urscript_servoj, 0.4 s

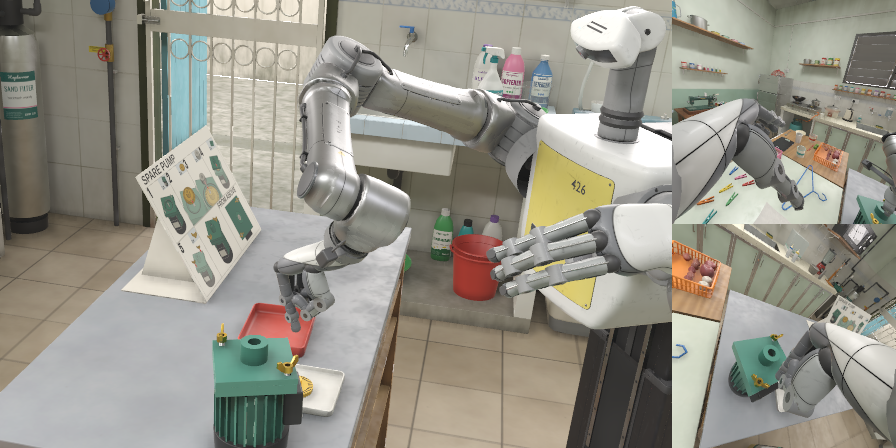R joints 110 20 -94 80 -93 100 -44, 575 54 236, 1 1 -100, 53 -85 0, 0, tips 22 47 87, 19 52 134, 7 47 80, -11 43 72. L joints 13 63 56 122 -96 90 -124, 434 415 489, 53 -57 -62, -84 -43 -32, 104, tips 9 10 133, 25 -112 135, 7 -113 135, -11 -113 131. Torso joints 734. Base. Camera 855 1054 818, -29 -88 -38, -96 29 6
servoj([1.9176, 0.3463, -1.6352, 1.4008, -1.6174, 1.7453, -0.7612]) # right
rq_move(255) # right
set_thumb([0.022, 0.047, 0.087]) # right
set_index([0.019, 0.052, 0.134]) # right
set_middle([0.007, 0.047, 0.080]) # right
set_ring([-0.011, 0.043, 0.072]) # right
servoj([0.2263, 1.1078, 0.9797, 2.1359, -1.6816, 1.5721, -2.1710]) # left
rq_move(0) # left
set_thumb([0.009, 0.010, 0.133]) # left
set_index([0.025, -0.112, 0.135]) # left
set_middle([0.007, -0.113, 0.135]) # left
set_ring([-0.011, -0.113, 0.131]) # left
set_torso([0.734])
set_base([0.000, 0.000, 0.0000])

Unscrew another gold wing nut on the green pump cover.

servoj([1.9242, 0.3268, -1.6521, 1.3557, -1.5695, 1.7676, -0.7381]) # right
set_thumb([0.023, 0.048, 0.087]) # right
set_index([0.018, 0.052, 0.135]) # right
servoj([0.2252, 1.1051, 0.9801, 2.1368, -1.6817, 1.5715, -2.1723]) # left
set_torso([0.735])
set_base([0.000, 0.000, -0.0002])
